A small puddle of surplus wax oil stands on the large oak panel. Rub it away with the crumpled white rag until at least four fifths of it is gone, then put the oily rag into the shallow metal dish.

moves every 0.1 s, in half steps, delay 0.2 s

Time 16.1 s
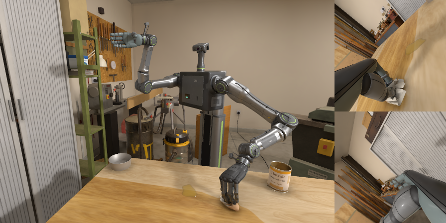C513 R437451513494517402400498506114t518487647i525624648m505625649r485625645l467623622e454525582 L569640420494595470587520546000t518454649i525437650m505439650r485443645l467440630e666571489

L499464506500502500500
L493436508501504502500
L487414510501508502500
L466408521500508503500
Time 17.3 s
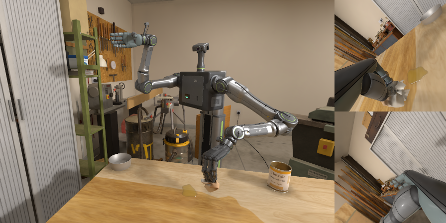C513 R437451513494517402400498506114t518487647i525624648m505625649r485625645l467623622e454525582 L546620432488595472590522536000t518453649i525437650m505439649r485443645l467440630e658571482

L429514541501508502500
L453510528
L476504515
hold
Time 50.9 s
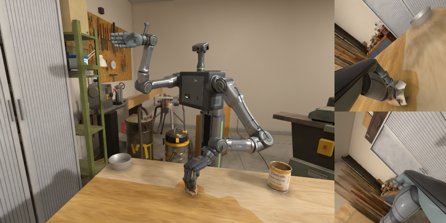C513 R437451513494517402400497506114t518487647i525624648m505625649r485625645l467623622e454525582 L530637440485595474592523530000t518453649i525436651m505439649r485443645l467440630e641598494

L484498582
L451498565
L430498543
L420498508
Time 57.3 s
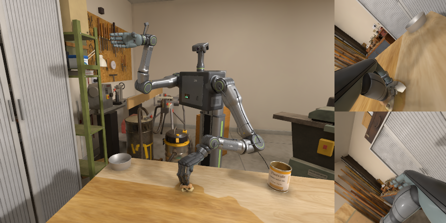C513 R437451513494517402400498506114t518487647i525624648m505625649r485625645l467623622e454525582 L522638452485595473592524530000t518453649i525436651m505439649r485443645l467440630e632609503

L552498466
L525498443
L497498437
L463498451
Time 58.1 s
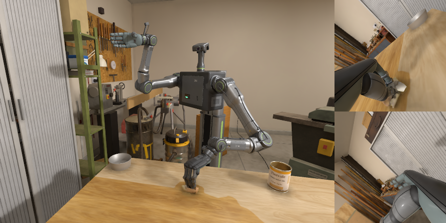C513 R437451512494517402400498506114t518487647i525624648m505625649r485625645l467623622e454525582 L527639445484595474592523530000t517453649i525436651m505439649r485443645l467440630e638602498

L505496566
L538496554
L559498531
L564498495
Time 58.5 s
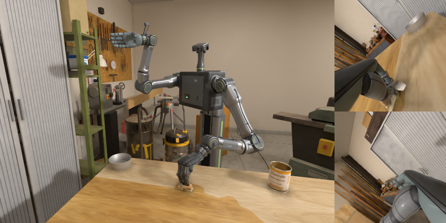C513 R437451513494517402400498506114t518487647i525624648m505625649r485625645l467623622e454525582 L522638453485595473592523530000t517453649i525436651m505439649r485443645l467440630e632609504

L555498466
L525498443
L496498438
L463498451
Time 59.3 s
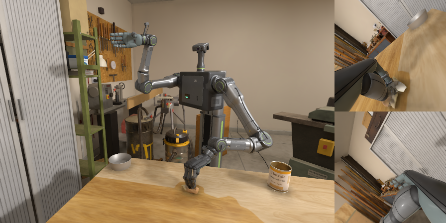C513 R437451512494517402400498506114t518487647i525624648m505625649r485625645l467623622e454525582 L528639445484595474592523530000t517453649i525436651m505439649r485443645l467440630e638602498

L501496554
L534496535
L554498512
L559498475
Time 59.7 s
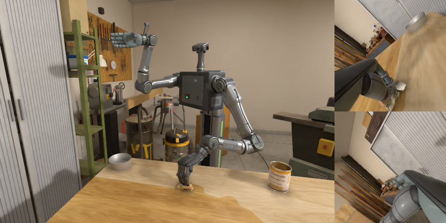C513 R437451513494517402400498506114t518487647i525624648m505625649r485625645l467623622e454525582 L521638452485595473592523530000t517453649i525436651m505439649r485443645l467440630e632609503

L550498447
L520498424
L490498417
L458496431
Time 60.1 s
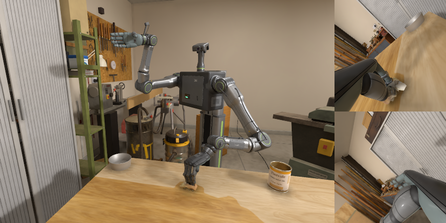C513 R437451513494517402400497506114t518487647i525624648m505625649r485625645l467623622e454525582 L530638450484595473592524530000t517453649i525436651m505439649r485443645l467440630e642603501

L438496454
L433496491
R502496506 L442496519
L470496540
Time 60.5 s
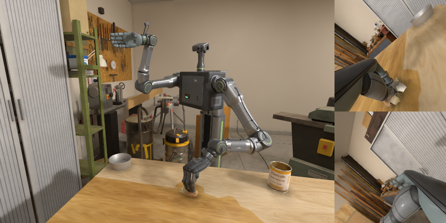C513 R437451512494517402400498506114t518487647i525624648m505625649r485625645l467623622e454525582 L526639437484595474592523530000t517453649i525436651m505439649r485443645l467440630e635600493

L501496547
L533496533
L554498512
L560498483
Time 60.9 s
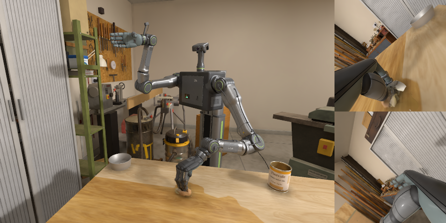C513 R437451513494517402400498506114t518487647i525624648m505625649r485625645l467623622e454525582 L519638441485595474592523530000t517453649i525436651m505439649r485443645l467440630e628605496

L553500460
L527498442
L497496437
L463496451
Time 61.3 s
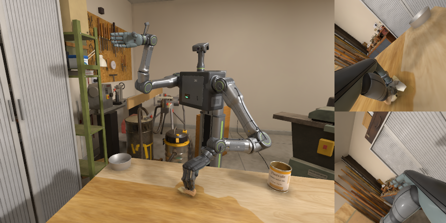C513 R437451513494517402400497506114t518487647i525624648m505625649r485625645l467623622e454525582 L528638440484595473592524530000t517453649i525436651m505439649r485443645l467440630e638600495

L441496475
L437496510
L447496540
L476496561
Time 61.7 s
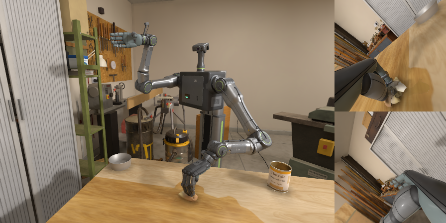C513 R437451513494517402400498506114t518487647i525624648m505625649r485625645l467623622e454525582 L524639431484595474592523530000t517453649i525436651m505439649r485443645l467440630e632599490

L506496568
L538496554
L559498531
L564498495
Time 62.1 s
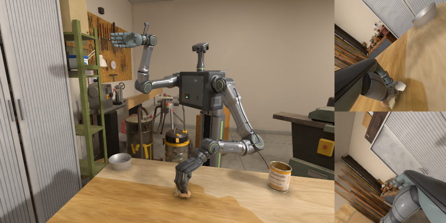C513 R437451513494517402400498506114t518487647i525624648m505625649r485625645l467623622e454525582 L518638439485595473592523530000t517453649i525436651m505439649r485443645l467440630e627605495

L555498466
L525498443
L496498438
L463496451
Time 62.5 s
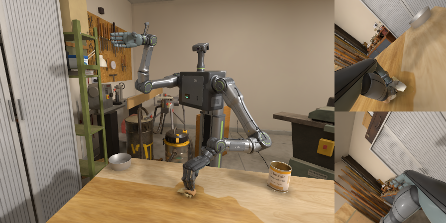C513 R437451513494517402400497506114t518487647i525624648m505625649r485625645l467623622e454525582 L528638440484595473592524530000t517453649i525436651m505439649r485443645l467440630e638600495

L442496473
L437496510
L446496538
L474496562
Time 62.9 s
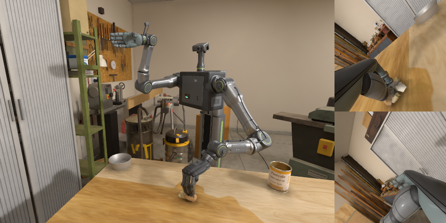C513 R437451512494517402400498506114t518487647i525624648m505625649r485625645l467623622e454525582 L524638431484595474592523530000t517453649i525436651m505439649r485443645l467440630e632599490

L505496566
L538498554
L559498531
L565498496
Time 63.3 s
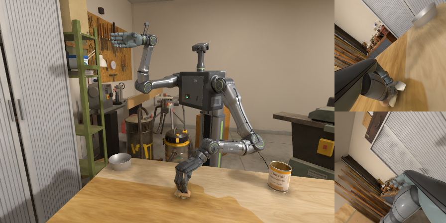C513 R437451513494517402400498506114t518487647i525624648m505625649r485625645l467623622e454525582 L518638439485595473592523530000t517453649i525436651m505439649r485443645l467440630e627605495

L555498466
L527498442
L500498437
L489496456
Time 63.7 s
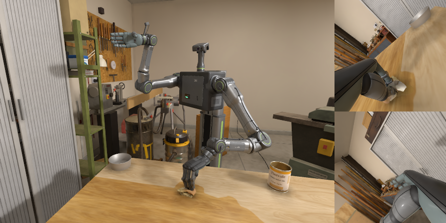C513 R437451513494517402400497506114t518487647i525624648m505625649r485625645l467623622e454525582 L528638440484595473592524530000t517453649i525436651m505439649r485443645l467440630e638600495

L492496479
hold
hold
hold
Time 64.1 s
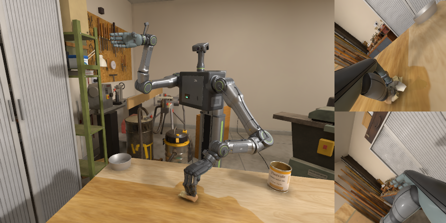C513 R437451512494517402400498506114t518487647i525624648m505625649r485625645l467623622e454525582 L527638431484595474592523530000t517453649i525436651m505439649r485443645l467440630e636597490

hold
hold
hold
hold
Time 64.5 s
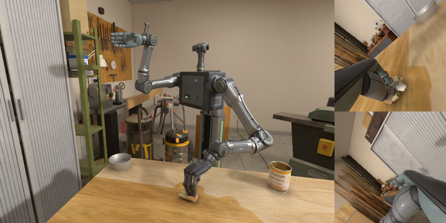C513 R437451513494517402400497506114t518487647i525624648m505625649r485625645l467623622e454525582 L528638431484595474592524530000t517453649i525436651m505439649r485443645l467440630e636597490

hold
hold
hold
hold
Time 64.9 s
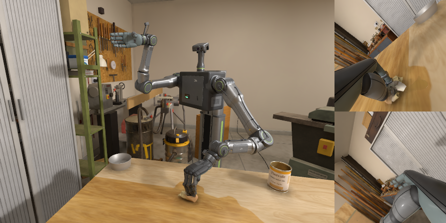C513 R437451513494517402400498506114t518487647i525624648m505625649r485625645l467623622e454525582 L528638431484595474592524530000t517453649i525436651m505439649r485443645l467440630e636597490

hold
hold
hold
hold
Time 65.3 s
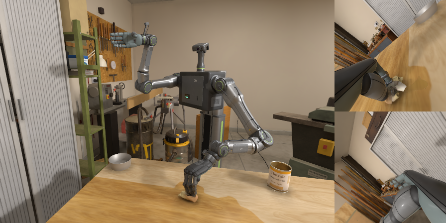C513 R437451513494517402400498506114t518487647i525624648m505625649r485625645l467623622e454525582 L528638431484595474592524530000t517453649i525436651m505439649r485443645l467440630e636597490

hold
hold
hold
hold
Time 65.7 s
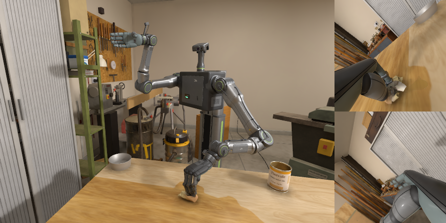C513 R437451513494517402400498506114t518487647i525624648m505625649r485625645l467623622e454525582 L528638431484595474592524530000t517453649i525436651m505439649r485443645l467440630e636597490

hold
hold
hold
hold
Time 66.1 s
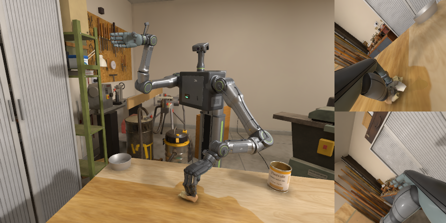C513 R437451513494517402400498506114t518487647i525624648m505625649r485625645l467623622e454525582 L528638431484595474592524530000t517453649i525436651m505439649r485443645l467440630e636597490

hold
hold
hold
hold
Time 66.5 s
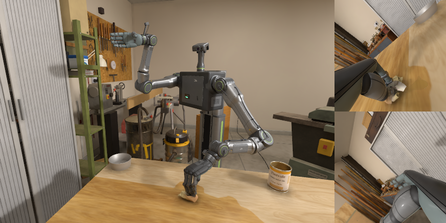C513 R437451513494517402400498506114t518487647i525624648m505625649r485625645l467623622e454525582 L528638431484595474592524530000t517453649i525436651m505439649r485443645l467440630e636597490

hold
hold
hold
hold
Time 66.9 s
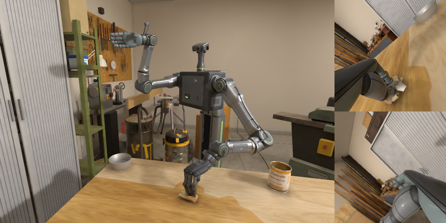C513 R437451513494517402400498506114t518487647i525624648m505625649r485625645l467623622e454525582 L528638431484595474592524530000t517453649i525436651m505439649r485443645l467440630e636597490

hold
hold
hold
hold
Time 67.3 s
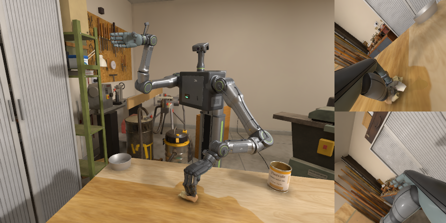C513 R437451513494517402400498506114t518487647i525624648m505625649r485625645l467623622e454525582 L528638431484595474592524530000t517453649i525436651m505439649r485443645l467440630e636597490

hold
hold
hold
hold
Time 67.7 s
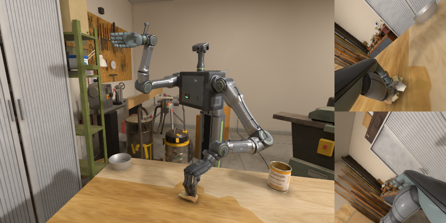C513 R437451513494517402400498506114t518487647i525624648m505625649r485625645l467623622e454525582 L528638431484595474592524530000t517453649i525436651m505439649r485443645l467440630e636597490

hold
hold
hold
hold
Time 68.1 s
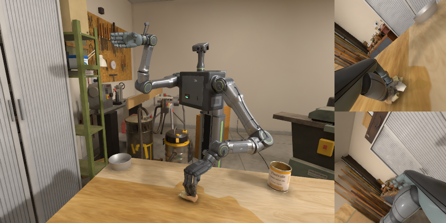C513 R437451513494517402400498506114t518487647i525624648m505625649r485625645l467623622e454525582 L528638431484595474592524530000t517453649i525436651m505439649r485443645l467440630e636597490

hold
hold
hold
hold
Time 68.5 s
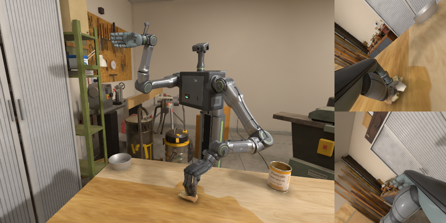C513 R437451513494517402400498506114t518487647i525624648m505625649r485625645l467623622e454525582 L528638431484595474592524530000t517453649i525436651m505439649r485443645l467440630e636597490

hold
hold
hold
hold
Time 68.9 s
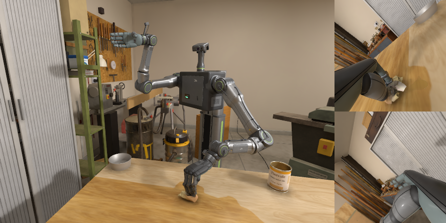C513 R437451513494517402400498506114t518487647i525624648m505625649r485625645l467623622e454525582 L528638431484595474592524530000t517453649i525436651m505439649r485443645l467440630e636597490

L486498531
L475498559
L480498586
L498498594
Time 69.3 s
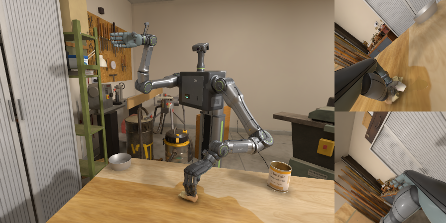C513 R437451513494517402400497506114t518487647i525624648m505625649r485625645l467623622e454525582 L527638432484595474592523530000t517453649i525436651m505439649r485443645l467440630e636598490

L526498588
L545498573
L555500543500500500500
L554500515
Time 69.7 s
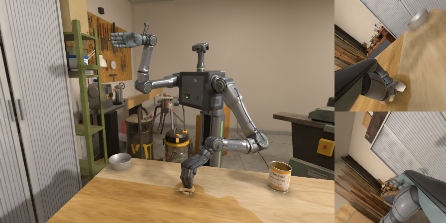C513 R437451513494517402400498506114t518487647i525624648m505625649r485625645l467623622e454525582 L526638447484595473592524530000t517453649i525436651m505439649r485443645l467440630e637604500

L534498482
L511498462
L481498459
L458496471
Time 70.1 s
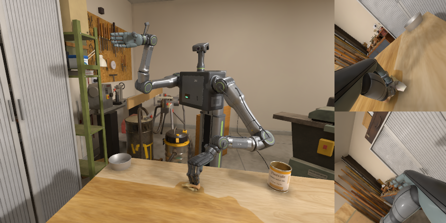C513 R437451513494517402400497506114t518487647i525624648m505625649r485625645l467623622e454525582 L535639451484595473592524530000t517453649i525436651m505439649r485443645l467440630e647601502

L448496497
L451496522
L471496545
L494496555
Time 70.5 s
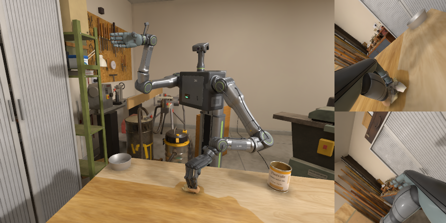C513 R437451512494517402400498506114t518487647i525624648m505625649r485625645l467623622e454525582 L529639446484595473592524530000t517453649i525436651m505439649r485443645l467440630e640602498

L521498552
L542498539
L551498511
L549498488
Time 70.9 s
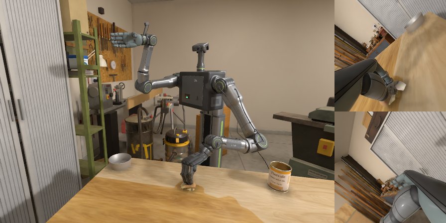C513 R437451513494517402400498506114t518487647i525624648m505625649r485625645l467623622e454525582 L527639453485595473592524530000t517453649i525436651m505439649r485443645l467440630e638607504

L532498466
L509498456
L481498459
L461498472
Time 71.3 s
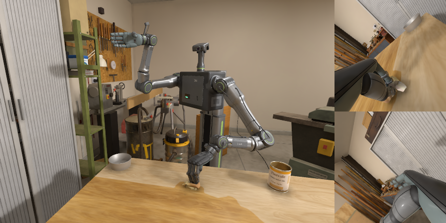C513 R437451513494517402400497506114t518487647i525624648m505625649r485625645l467623622e454525582 L535639453484595473592524530000t517453649i525436651m505439649r485443645l467440630e647601503

L449496499
L450496523
L469496546
L491496554
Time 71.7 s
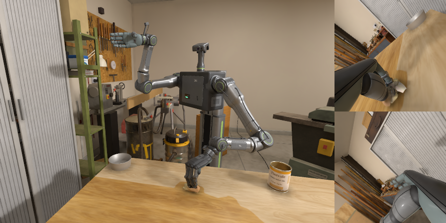C513 R437451512494517402400498506114t518487647i525624648m505625649r485625645l467623622e454525582 L530639447484595474592524530000t517453649i525436651m505439649r485443645l467440630e641602499

L523498550
L542498536
L553498507
L550498483
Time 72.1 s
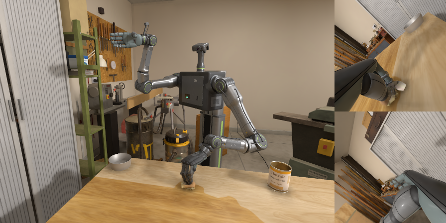C513 R437451513494517402400498506114t518487647i525624648m505625649r485625645l467623622e454525582 L527639455485595473592524530000t517453649i525436651m505439649r485443645l467440630e638608505

L531498461500500500500
L508498451
L481496454
L460496467
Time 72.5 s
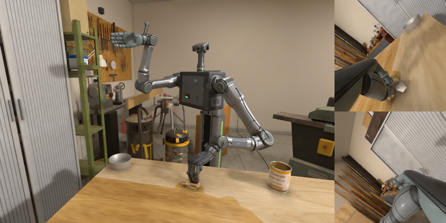C513 R437451513494517402400497506114t518487647i525624648m505625649r485625645l467623622e454525582 L535639453484595473592524530000t517453649i525436651m505439649r485443645l467440630e647602504

L449496496i497528487
L451498522
L468498544
L487492552
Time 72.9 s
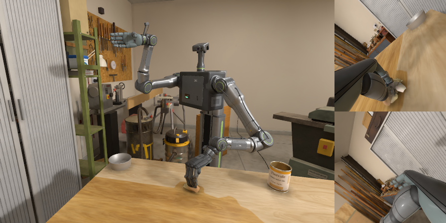C513 R437451513494517402400498506114t518487647i525624648m505625649r485625645l467623622e454525582 L530639447484595473592524530000t517453649i525437651m505439649r485443645l467440630e641602499

L499476541
L498456524
L488432507
L478416501
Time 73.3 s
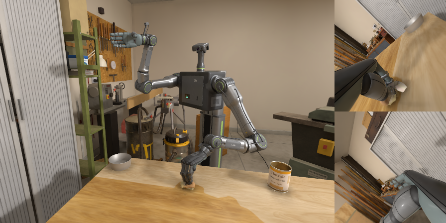C513 R437451513494517402400498506114t518487647i525624648m505625649r485625645l467623622e454525582 L526638455484595473592524530000t518452649i526437651m505439649r485443645l467440630e637608505

L463408501
L452410499
L438422497
L432436496
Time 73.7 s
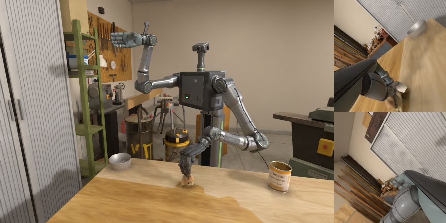C513 R437451513494517402400498506114t518487647i525624648m505625649r485625645l467623622e454525582 L523625455484595473592524530000t518452649i526437651m505439649r485443645l467440630e634604497

L436454498
L446468498
L467482500
hold
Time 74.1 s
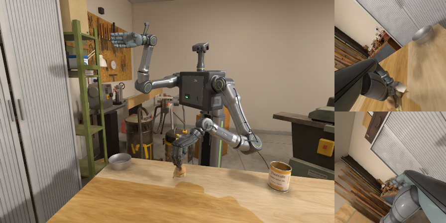C513 R437451513494517402400498506114t518487647i525624648m505625649r485625645l467623622e454525582 L511614454484595473592524530000t518452649i526437651m505439649r485443645l467440630e620604490

L497496502
hold
hold
hold
